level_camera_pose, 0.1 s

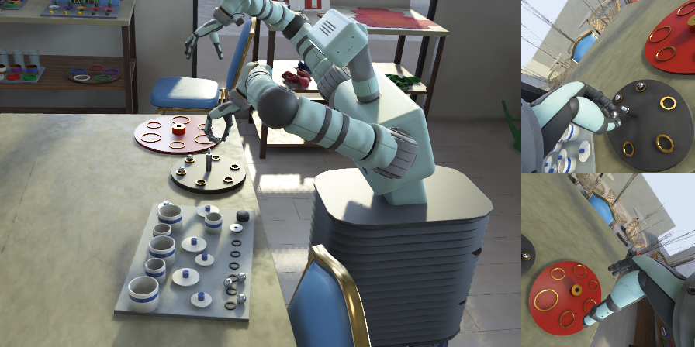R -138 492 1637, 0 100 0, -99 0 -16, 81, tips 13 -10 103, 18 89 104, 3 90 105. L -73 641 1374, 1 100 -1, 98 -1 19, 13, tips 13 -26 104, 18 -52 105, 3 -51 105. Base. Camera 765, 3 48 88, 100 -7 0
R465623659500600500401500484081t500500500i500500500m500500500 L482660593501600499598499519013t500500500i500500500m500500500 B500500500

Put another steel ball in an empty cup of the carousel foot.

L480662606500600500600500508000t500490497i499505498m501504498
